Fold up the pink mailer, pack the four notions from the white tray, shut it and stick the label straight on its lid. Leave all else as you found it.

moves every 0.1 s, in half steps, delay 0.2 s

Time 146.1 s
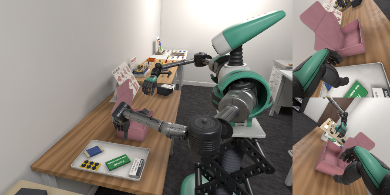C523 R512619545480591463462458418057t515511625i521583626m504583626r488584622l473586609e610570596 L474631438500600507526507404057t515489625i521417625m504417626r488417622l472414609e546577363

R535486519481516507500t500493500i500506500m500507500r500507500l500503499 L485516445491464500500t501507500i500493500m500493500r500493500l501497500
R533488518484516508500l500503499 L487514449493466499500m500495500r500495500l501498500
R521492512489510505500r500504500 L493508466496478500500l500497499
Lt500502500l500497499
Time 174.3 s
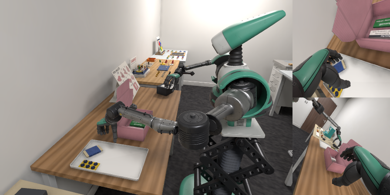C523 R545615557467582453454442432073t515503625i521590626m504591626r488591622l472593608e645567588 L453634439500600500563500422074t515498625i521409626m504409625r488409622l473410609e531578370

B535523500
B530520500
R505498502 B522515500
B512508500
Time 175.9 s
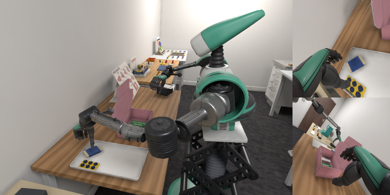C523 R523615549468582453454443433073t515503625i521590626m504591626r488591622l472593608e625567582 L432638435500600500563500422073t515497625i521409626m504409625r488409622l473411609e511581365

L513566542t500494500i500503500m500503500
L506552522t500499500i499500500m500501500
L503530505t500495500i500503500m500502500
L501510502t500503500i500499500m500499500
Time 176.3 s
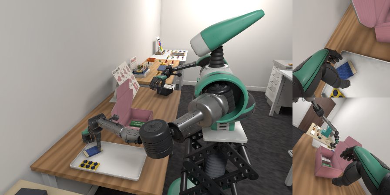C523 R522615549468582453454443433073t515503625i521590626m504591626r488591622l472593608e625567582 L435653445500600500563500422068t515494625i521411626m504411625r488409622l473411609e509586370

hold
hold
hold
hold
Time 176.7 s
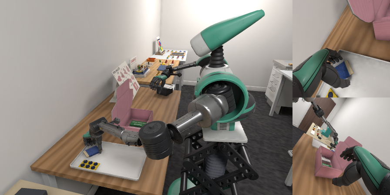C523 R523615549468582453454443433073t515503625i521590626m504591626r488591622l472593608e625567582 L435655446500600500563500422070t515496625i521411626m504411625r488409622l473411609e509587371

hold
L499498498
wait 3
L500502500
L500506500
L500508500
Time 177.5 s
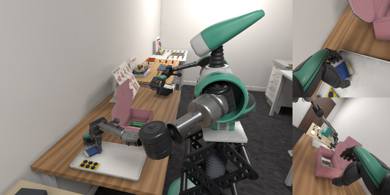C523 R523615549468582453454443433073t515503625i521590626m504591626r488591622l472593608e625567582 L435655445500600500563500422070t515496625i521411626m504411625r488409622l473411609e509587371

L500508500
L501508502
L501510502
L500510500
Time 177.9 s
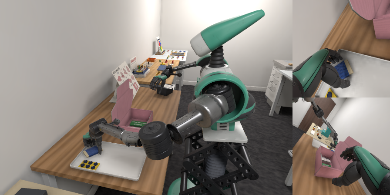C523 R523615549468582453454443433073t515503625i521590626m504591626r488591622l472593608e625567582 L435657445500600500563500422070t515496625i521411626m504411625r488409622l473411609e509587371

L499510498
L502510499
L502500499t500498500
Lt500493500i500503500m500502500
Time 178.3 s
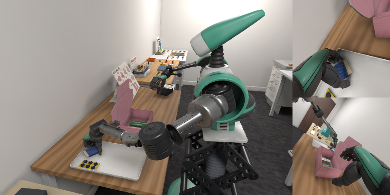C523 R523615549468582453454443433073t515503625i521590626m504591626r488591622l472593608e625567582 L435658446500600500563500422070t515496625i521411626m504411625r488409622l473411609e509588372

Lt501490500i500505500m500503500
Lt500490500i500505500
Li500504500
L500500500
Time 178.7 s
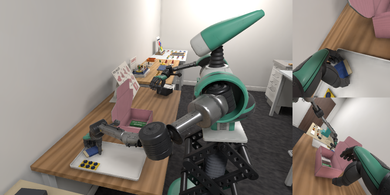C523 R522615549468582453454443433073t515503625i521590626m504591626r488591622l472593608e625567582 L435658445500600500563500422062t515490625i521414626m504413625r488409622l473411609e509588372

Lt500510499i500495499m500497500
Lt500513499i500494500
Lt500498500i500505500m500505500r500504500l500503500
L499498498t500488500i500513500m500512500r500510500l500508500
Lt500487500i500511500r500511500l500509500
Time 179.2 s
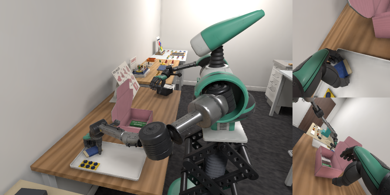C523 R522615549468582453454443433073t515503625i521590626m504591626r488591622l472593608e625567582 L435658446500600500563500422069t515495624i521412625m504412625r488409622l473411609e509588372

Lt500500499i500499500m500503500r500509500l499505499
Lt500496500i500501500m500497500
Lt500490499i500503499m500498499r500501499
Lt500487499i500506499m500501499r500503499
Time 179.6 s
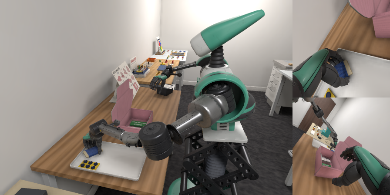C523 R523615549468582453454443433073t515503625i521590626m504591626r488591622l472593608e625567582 L435658445500600500563500422054t515489625i521420626m504420625r488420622l473421610e509588371

Lr500503499
Lt500487499i500509500m500505500r500503500l500503500
hold
hold
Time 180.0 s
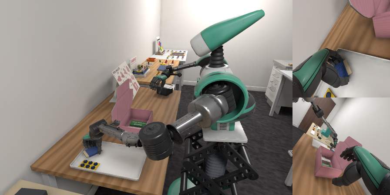C523 R523615549468582453454443433073t515503625i521590626m504591626r488591622l472593608e625567582 L435658445500600500563500422052t516487624i521420625m504419625r487420622l472421610e509588371

Lm500503500
hold
L500496500
L500478500
L502452499
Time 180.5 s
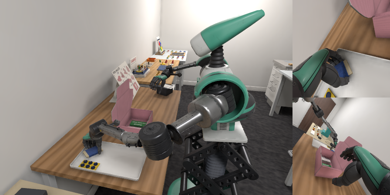C523 R523615549468582453454443433073t515503625i521590626m504591626r488591622l472593608e625567582 L435658445500600500563500422052t515487625i521421626m504420625r487420622l472424610e509588371

L504420498
L510400498500504500500
L536406487500518500500
L567428477500532500500
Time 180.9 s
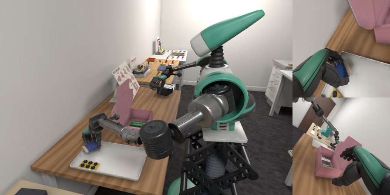C523 R522615549468582453454443433073t515503625i521590626m504591626r488591622l472593608e625567582 L435647445500600500563500422052t515487625i521421626m504420625r487420622l472424610e509585369

L592458465500542500500e543476437
L606478461500548500500
L613490462499552498500
L612492471499554498500
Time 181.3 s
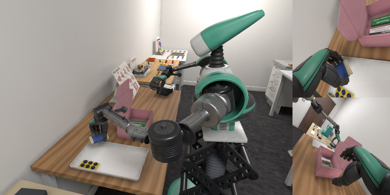C523 R523615549468582453454443433073t515503625i521590626m504591626r488591622l472593608e625567582 L452634439499600500540501408052t515487625i521421626m504420625r487420622l472424610e518579356

L606496501499552498500
L596496534499546498500
L572498572501534497500
L547498599501524497500e450512548
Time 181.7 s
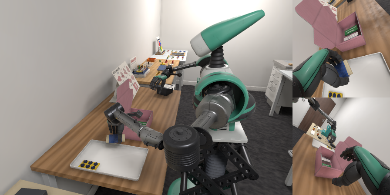C523 R523615549468582453454443433073t515503625i521590626m504591626r488591622l472593608e625567582 L473632439499600500506500400052t515487625i521421626m504420625r487420622l472424610e524578350

L530500614499516498500e438512565
L523500615500512500500e438514576
L523500613500512500500e443516580
L523500613502512499500e447514585
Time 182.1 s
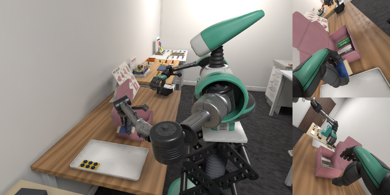C523 R522615549468582453454443433073t515503625i521590626m504591626r488591622l472593608e625567582 L480632457500600499493499400052t515487625i521421626m504420625r487420622l472424610e516580358

L523498613502512499500e452512591
L523498613501510502500e459508595
L523498615501512502500e465508599
L523500613501512502500e472506604
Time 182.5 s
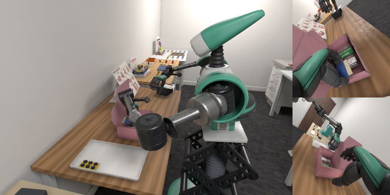C523 R522615549468582453454443433073t515503625i521590626m504591626r488591622l472593608e625567582 L485632483500600500484500401052t515487625i521421626m504420625r487420622l472424610e503583381

L523498613502512499500e480504607
L522498607503510501500
L514500573
L506500531501502502500
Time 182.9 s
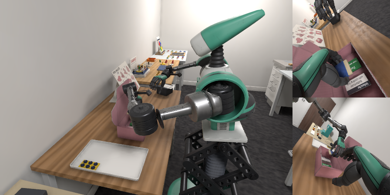C523 R522615549468582453454443433073t515503625i521590626m504591626r488591622l472593608e625567582 L489632506500600500476500403052t515487625i521421626m504420625r487420622l472424610e498584402

hold
hold
L499498498
L500518500
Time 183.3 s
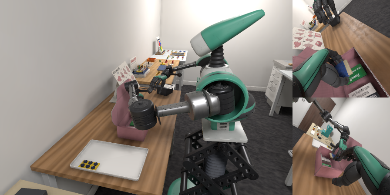C523 R523615549468582453454443433073t515503625i521590626m504591626r488591622l472593608e625567582 L490632510500600500475500403052t515487625i521421626m504420625r487420622l472424610e498584406

L501560502
L500592500
L500596500e512540506
L499578498e509530505
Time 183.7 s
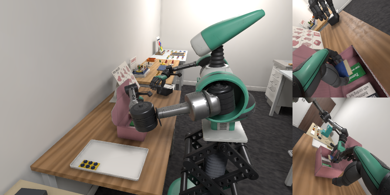C523 R523615549468582453454443433073t515503625i521590626m504591626r488591622l472593608e625567582 L490642510500600500475500403052t515487625i521421626m504420625r487420622l472424610e500589407

L500556500e507522506
L502534499t500492499i499504499m500502499r500501500
Lt500499500i500501500m500501500r500501500
L500504500t500501500i500499500m500499500r500499500l500499500
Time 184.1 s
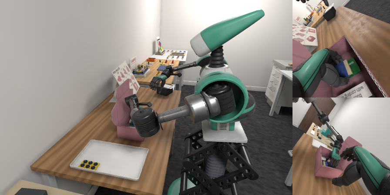C523 R522615549468582453454443433073t515503625i521590626m504591626r488591622l472593608e625567582 L490655510500600500475500403052t515487625i521421626m504420625r487420622l472424610e501594408

Lt500501500i500498500m500498500r500498500l500498500
Lt500502500i500498500m500497500r500497500l500497500
L502498499t500502500i500497500m500497500r500497500l500496500
Lt500507500i500493500m500493500r500493500l500489499
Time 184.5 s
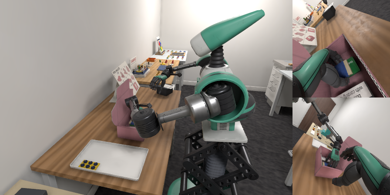C523 R523615549468582453454443433073t515503625i521590626m504591626r488591622l472593608e625567582 L490656510500600500475500403056t515489625i521418626m504418625r487418622l472422610e501594408

Lt500505500l500489499
Lm500496500
hold
hold
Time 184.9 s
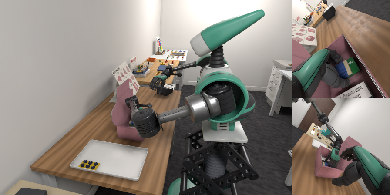C523 R523615549468582453454443433073t515503625i521590626m504591626r488591622l472593608e625567582 L490655510500600500475500403068t515494625i521412626m504412625r487412622l472411609e501594408

hold
L499464498t500501500i500499500m500499500r500499500
L499428498t500502500i500498500m500498500r500497500l501499500
L498404496
L498408490t500502500i500498500m500497500r500497500l500497499e487458486
L494420468m500498500e491460467
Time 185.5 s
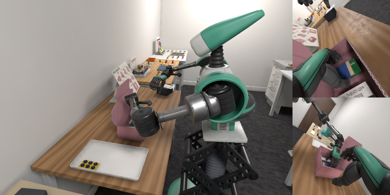C523 R522615549468582453454443433073t515503625i521590626m504591626r488591622l472593608e625567582 L490646510499600500475500403071t515496625i521410626m504410625r487410622l472409608e500590406

L488438442t500502500i500498500m500498500r500498500l500497499e496470444
L481464414e506484420
L479486395t500503500i500497500m500498500r500498500l500498499e515496409
L477498387e524498405
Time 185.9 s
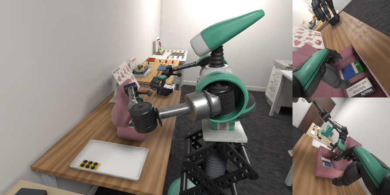C523 R523615550468582452454442433073t515503625i521590626m504591626r488591622l472593608e625567582 L489632504499600500475500403074t515498625i521409626m504408625r487408622l472406608e499584400

L477502387t500502500i500498500m500498500r500498500e531498406
L477502387t500501500e535494410
L477502387t500502500i500498500m500498500r500498500l500496499e539494415
L477500387e544492420
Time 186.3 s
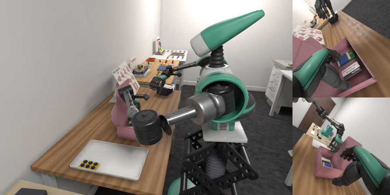C523 R522615549468582453454443433073t515503625i521590626m504591626r488591622l472593608e625567582 L484631480499600501475500403080t515501625i521406626m504406625r487405622l473407608e505583376

L475500386t500502500i500498500m500498500r501498500l500496498e545488428
L471502388499502498500
L464504391t500502500i500498500m500498500r500498500
L448508399
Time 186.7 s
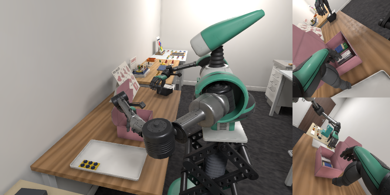C523 R523615549468582453454443433073t515503625i521590626m504591626r488591622l472593608e625567582 L479631456499600501475501403084t515503625i521404626m504404625r487403622l473403606e514581361

L430514407t500502500i500498500m500497500r500498500l500499500
L408518422
L394522435498502501500t500502500i500498500m500498500r500498500l500498499e472502531
L385522444
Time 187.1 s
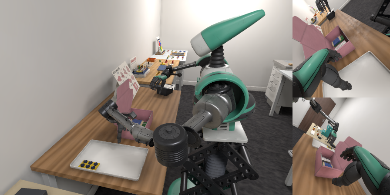C523 R523615549468582453454443433073t515503625i521590626m504591626r488591622l472593608e625567582 L468632436500600501474501403089t515505625i521401626m504402625r487401622l472401605e518581357

L385522448t500502500i500498500m500498500r500498500l500498499
L395522455
L405520459
L425514467
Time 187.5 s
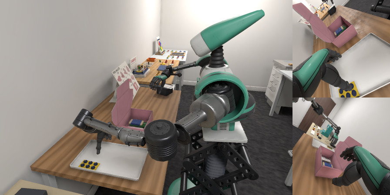C523 R522615549468582453454443433073t515503625i521590626m504591626r488591622l472593608e625567582 L448636426500600501473501404093t515507624i521399626m504400625r487400622l472400604e511582365

L458508482
hold
hold
hold
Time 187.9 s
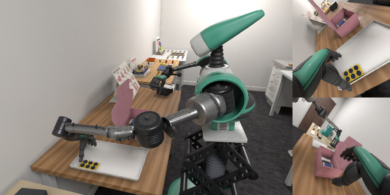C523 R522615549468582453454443433073t515503625i521590626m504591626r488591622l472593608e625567582 L433640419500600501473501404094t515508624i522398626m503399625r488399622l472399604e503583380

hold
Li499500500m500503500
Lt500501499i497499499m500520495r500512500l500505502
Lt500503499i495497499m501546479r500539489l502527505
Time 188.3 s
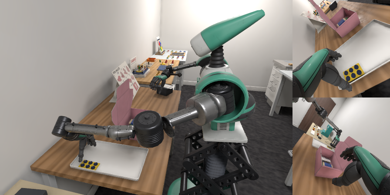C523 R523615549468582453454443433073t515503625i521590626m504591626r488591622l472593608e625567582 L433640419500600500473500404094t515508624i521398626m503399625r488399622l472399604e503583380

Lt500504499i495496498m502551457r502559462l506556489
Lt500504499m502533458r502545447l507556462
Lm502513474r502520456l504532454
Ll501507466
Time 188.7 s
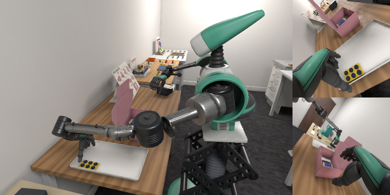C523 R523615549468582453454443433073t515503625i521590626m504591626r488591622l472593608e625567582 L433640419499600500473500404071t515512623i516398625m505454587r489457588l478454594e503583380

Lm500501495
hold
Ll501500498
hold
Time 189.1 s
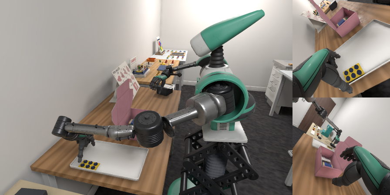C523 R522615549468582453454443433073t515503625i521590626m504591626r488591622l472593608e625567582 L433640419500600500473500404070t515512623i515398625m506456577r490460566l478461561e503583380

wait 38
Lt500492501i500504500
Lt500486501i500509500
Lt500485500i500510500
Lt500488495
Lt500491492i500508491
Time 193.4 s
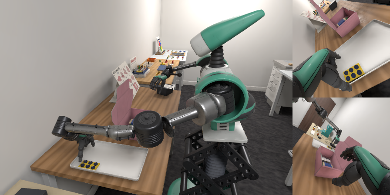C523 R523615549468582453454443433073t515503625i521590626m504591626r488591622l472593608e625567582 L433640419500600500473500404061t515505624i515403626m506456575r490460566l479461560e503583380

Lt500496494i500504494
Lt500497494i500504492
Lt500498498i499500500
Lt500494497i500505500m501500498r500500498l500499499
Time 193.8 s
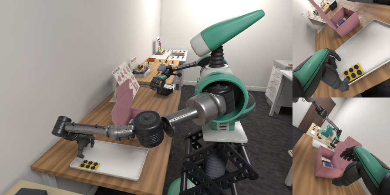C523 R523615549468582453454443433073t515503625i521590626m504591626r488591622l472593608e625567582 L433640419500600500473500404041t515491617i516415620m506456575r490460566l479461560e503583380

Lt500499499i500501498m500500499r501500500l500499500
Lt500497499i501503499r500500499
Lt500495499i500505499m500500497r500500498l500500498
Lt500492499i500508500r500500497
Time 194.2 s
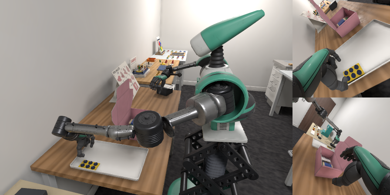C523 R523615549468582453454443433073t515503625i521590626m504591626r488591622l472593608e625567582 L433640419500600500473500404035t515487614i515418618m506456574r490460565l479461559e503583380

Li500507499m500500497r500500497l501500497
Lm500500497r500500497l501499498
Lt500500499i500500499m500500497r500500497l501499498
L504520489486500504500t499509500i499491498m500500504r500499503l500501503
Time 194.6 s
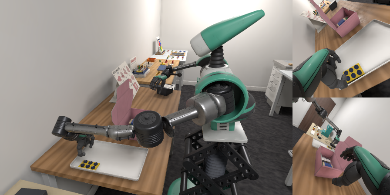C523 R523615549468582453454443433073t515503625i521590626m504591626r488591622l472593608e625567582 L433640419500600500473500404026t516481613i516425617m506456571r490460563l479461557e503583380

L510546473469500508500r500500505l500502503
L513564467463500511500
L511562473469500510500i500498499m500500502l500500502
L506554484480500505500
